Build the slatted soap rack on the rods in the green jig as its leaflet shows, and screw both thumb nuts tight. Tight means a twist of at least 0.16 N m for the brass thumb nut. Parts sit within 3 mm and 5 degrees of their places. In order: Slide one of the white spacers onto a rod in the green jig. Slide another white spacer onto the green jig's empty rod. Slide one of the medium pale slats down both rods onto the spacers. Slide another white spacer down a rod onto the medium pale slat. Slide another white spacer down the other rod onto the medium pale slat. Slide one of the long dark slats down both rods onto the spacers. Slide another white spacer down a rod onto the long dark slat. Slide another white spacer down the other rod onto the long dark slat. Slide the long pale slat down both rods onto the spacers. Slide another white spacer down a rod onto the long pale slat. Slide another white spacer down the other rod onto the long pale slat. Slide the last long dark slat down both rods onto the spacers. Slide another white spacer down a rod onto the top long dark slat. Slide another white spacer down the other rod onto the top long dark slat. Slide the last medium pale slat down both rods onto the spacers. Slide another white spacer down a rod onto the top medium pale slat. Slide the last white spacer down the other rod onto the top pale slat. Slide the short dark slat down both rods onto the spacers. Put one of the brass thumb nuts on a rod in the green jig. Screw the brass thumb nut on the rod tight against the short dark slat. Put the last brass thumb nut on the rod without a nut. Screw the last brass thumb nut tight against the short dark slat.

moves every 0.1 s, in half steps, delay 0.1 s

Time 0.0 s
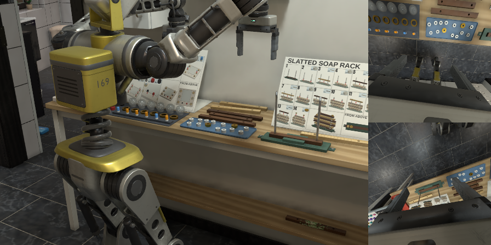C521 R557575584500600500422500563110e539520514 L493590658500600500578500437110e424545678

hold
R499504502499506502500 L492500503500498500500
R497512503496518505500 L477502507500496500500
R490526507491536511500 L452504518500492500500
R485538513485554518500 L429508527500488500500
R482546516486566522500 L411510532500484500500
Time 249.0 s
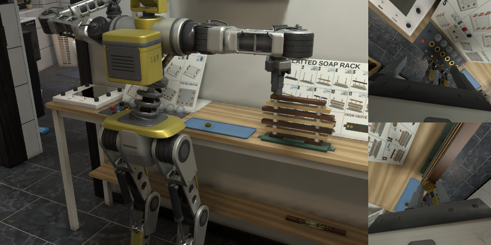C521 R584619627499600500525500403032e581560555 L423591730500600500600500497110e363555695

hold
hold
hold
R500500500500502500495
hold
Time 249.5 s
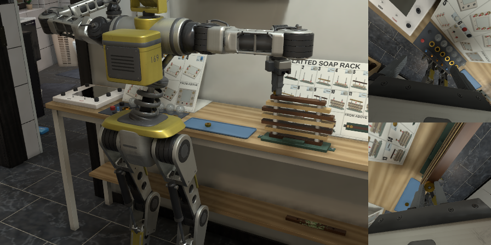C521 R584619627499600500525501403024e581560555 L423591730500600500600500497110e363555695

hold
R500500500498546499500
R500500500498592499500
R501500498500608500500
R501500498500610500500
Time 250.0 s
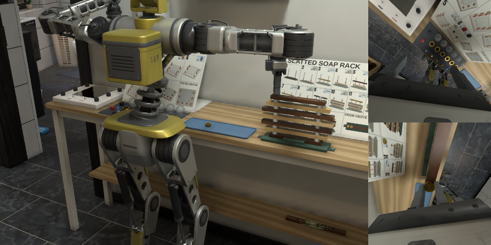C521 R584619627499600500480500402024e581560555 L423591730500600500600500497110e363555695

R501500498498612499500
R501500498498612499500
R501500498497610501500
R501500498499610502500
R499500497499610502500e500506500 Le499500502
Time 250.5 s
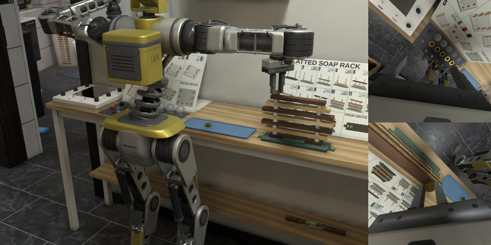C521 R584619627500600501402500479024e581559555 L423591730500600500600500497110e363555695

R499500497497610501500
R499500497499610502500
R499500497499612502500
R499500497499612502500
R499500497499608502500
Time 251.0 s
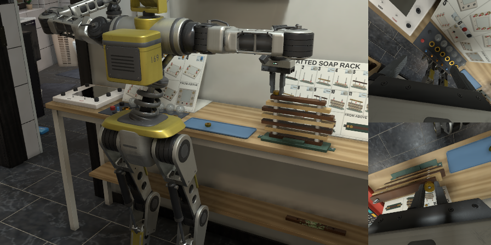C521 R584619627500600501426500567024e581559555 L423591730500600500600500497110e363555695

R499500497499598502500
R498500499499590502500
R498500499500586500500
R500500500500580500500
R501500498500550500500
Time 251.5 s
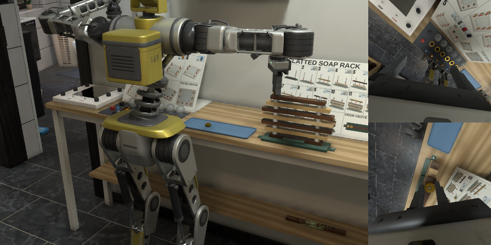C521 R584619627500600500503500600027e581559555 L423591730500600500600500497110e363555695

R501500498500518500492
R501500498500504500504
hold
hold
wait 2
R501500498500526500500
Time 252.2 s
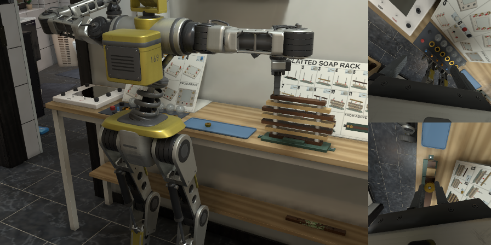C521 R584619627500600501518499598025e581559554 L423591730500600500600500497110e363555695

R501500498500550500500
R500500500497536501500
R498500499497512501504
R498500499500504500500
hold
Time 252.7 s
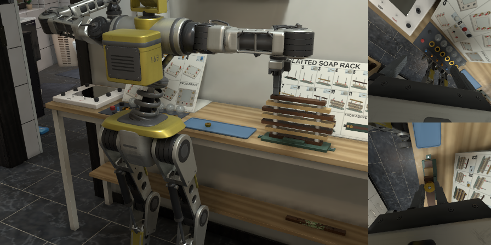C521 R584619627500600500540500592025e582559555 L423591730500600500600500497110e363555695

hold
hold
R498500499500530500500
R498500499500552500500
R501500498500538500500
R501500498500516500500
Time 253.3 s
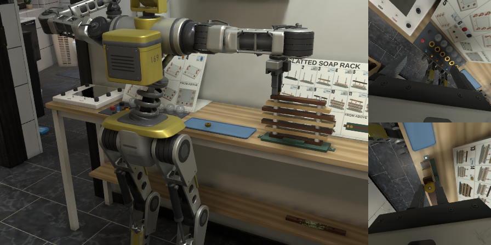C521 R584619627500600500560500580026e581559555 L423591730500600500600500497110e363555695

R501500498500506500504
hold
hold
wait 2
R501500498500500500514
R501500498500500500510
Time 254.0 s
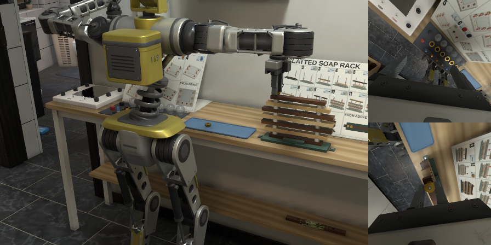C521 R584619627500600500562500579026e581559555 L423591730500600500600500497110e363555695

hold
hold
R499494502
R500486500
R495480502500492500500
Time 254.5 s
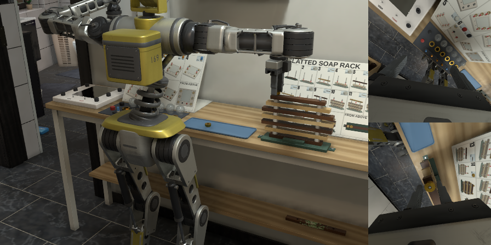C521 R584619627500600500562500579036e581559554 L423591730500600500600500497110e363555695

R488480508500478500500
R478490514500462500500
R467508520500444500500
R461522524500432500500
R458526525500428500500
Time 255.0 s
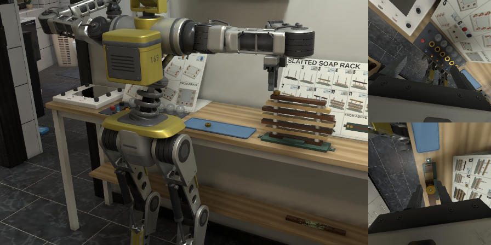C521 R578617630500600500531500595036e584560559 L423591730500600500600500497110e363555695

R458526525500428500500
R458528525500428500500
R460528526500428500500
R458526525500428500500
R458526525500428500500
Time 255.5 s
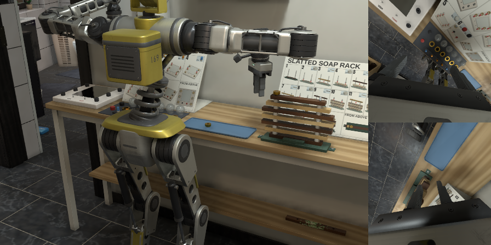C521 R568624637500600500469500595036e588563568 L423591730500600500600500497110e363555695

R459528523500428500500e515510549
R459528523500428500500e513512550
R460524526502428501500e508516554
R458526525500428500500e508522554
R458526525500428500500e506524555
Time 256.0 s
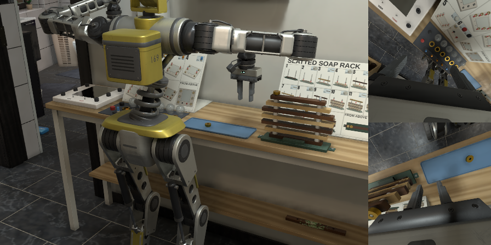C521 R555632644500600500412500547036e593569585 L423591730500600500600500497110e363555695

R458528525500428500500e503522556
R460528526502428501500
R458526525500428500500
R458526525500428500500
R458526525500428500500
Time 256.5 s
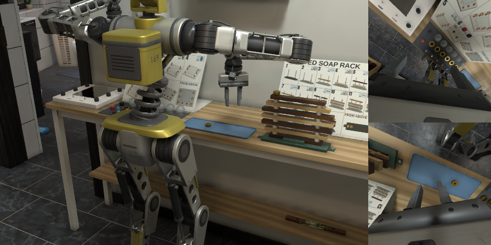C521 R545639650500600500401500487036e593574598 L423591730500600500600500497110e363555695

R458526525500428500500
R459528523500426500500e487514558
R458528525502426501500e485510557
R460526526502428501500
R460526526500428500500
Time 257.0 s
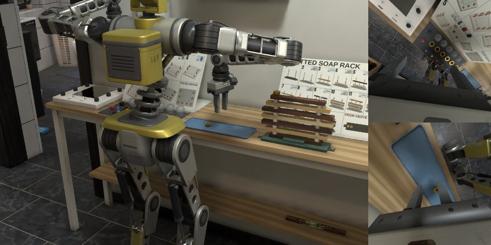C521 R533646657500600500433500426036e589579614 L423591730500600500600500497110e363555695

R459526523500430500500
R462524522500432500500
R469520519500444500500
R478512514502464501500
R488506508502480501500
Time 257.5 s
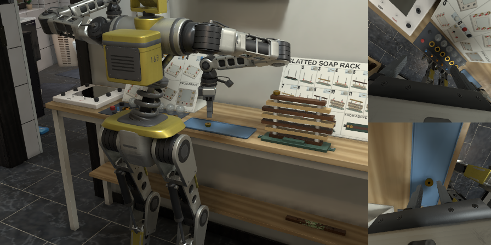C521 R523653664500600500490500400036e583582628 L423591730500600500600500497110e363555695

hold
hold
R500500500
hold
hold
R501514498
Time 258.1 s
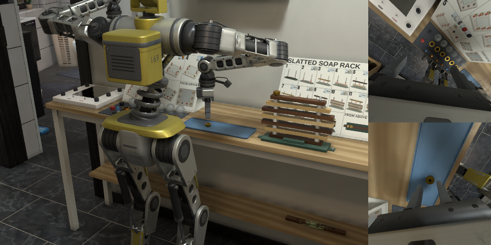C521 R521654665500600500499500400036e582582630 L423591730500600500600500497110e363555695

R501528498
R501538498
R501542498
R503532499
R500518500
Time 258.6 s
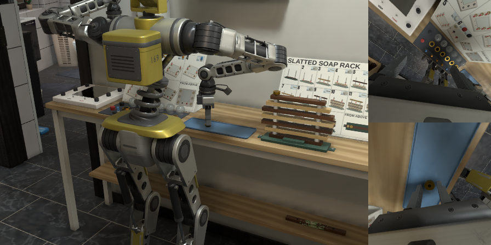C521 R521663664500600500499500400036e581587629 L423591730500600500600500497110e363555695

R500508500
hold
hold
R500500500498500499485
hold
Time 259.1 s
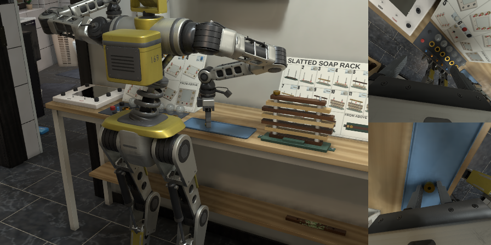C521 R521664664500600500499500400034e580587629 L423591730500600500600500497110e363555695

hold
hold
hold
R500498500500500500493
R500498500500500500504
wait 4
R500488500e505486502
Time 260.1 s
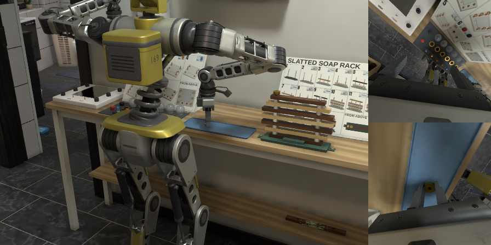C521 R521664664500600500499500400026e580587629 L423591730500600500600500497110e363555695

R503474499500498500500
R518454490500496500500
R532438477499494502500
R550432468499492502500
R562432460500488500500
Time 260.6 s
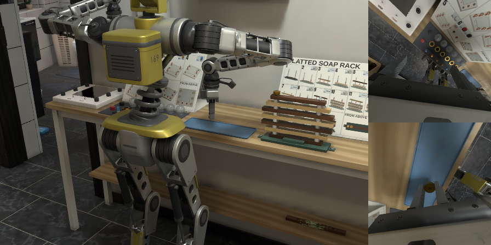C521 R526652661499600500503500400026e585581625 L423591730500600500600500497110e363555695

R565430457500488500500
R565430457500488500500
R566432455498488499500
R566432455498486499500
R565430457498486499500
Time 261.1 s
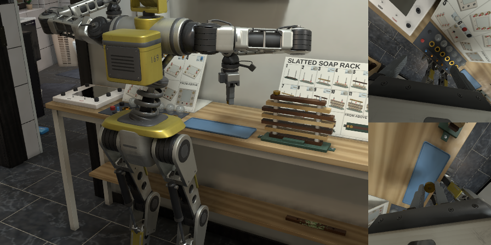C521 R545633649499600500515500401026e593566600 L423591730500600500600500497110e363555695

R565430457500488500500
R566432455500488500500
R566434455498488499500
R571442455498488499500
R574458452498488499500
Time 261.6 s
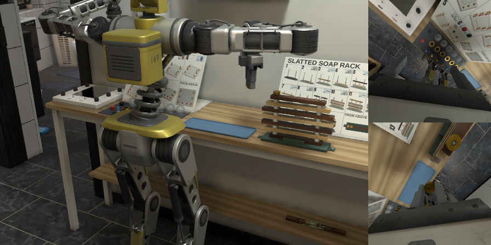C521 R563614636499600500526500404026e590560571 L423591730500600500600500497110e363555695

R581480447498488499500
R586498445500488500500
R587506443500488500500e457514439
R588508441499486497500e462518452
R588510441499486497500e469512462
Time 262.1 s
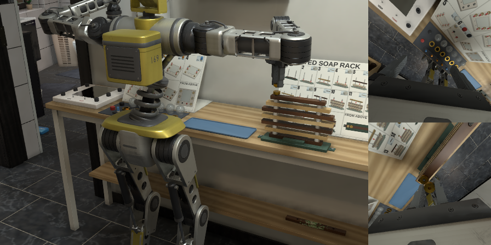C521 R586611621499600500537500407026e579562551 L423591730500600500600500497110e363555695

R588510441501488498500
R587510443500488500500
R584508446498488499500
R565506459499490497500
R540502474501492498500
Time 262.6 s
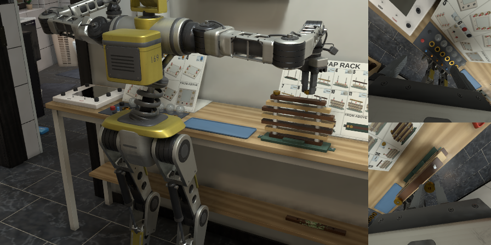C521 R610614605499600500548500412026e572563543 L423591730500600500600500497110e363555695

R518500489
R506500496
hold
hold
R499500502
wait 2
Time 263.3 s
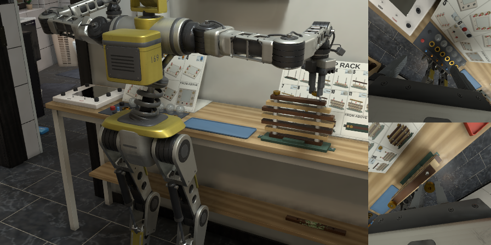C521 R612614603500600500550500413026e572563543 L423591730500600500600500497110e363555695

hold
R510502507
R521502512
R524502515
R522502514
R516502509499500497500
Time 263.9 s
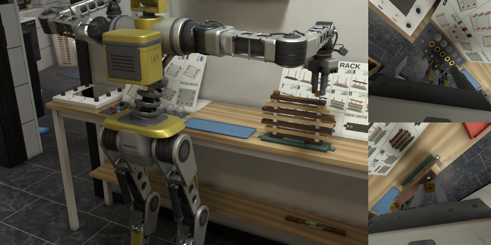C521 R616614605499600500550500413026e575562546 L423591730500600500600500497110e363555695

R509502504
R504506502
R500510500
R500514500
R500514500
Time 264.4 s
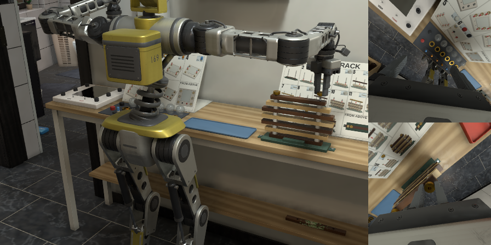C521 R618616606501600500550499413026e576562548 L423591730500600500600500497110e363555695

R500508500
hold
hold
R500500500500548500500e499508502
R500500500500596500500
